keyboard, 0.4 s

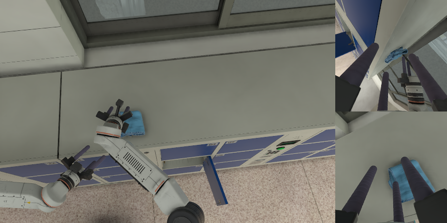R -217 1066 424, 0 74 67, 86 -34 37, 67. L -320 1108 238, 44 52 73, -61 -42 67, 81. Camera 2153, 0 93 37, 100 0 0

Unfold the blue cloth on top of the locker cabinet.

R> a1 f3 w1 l1
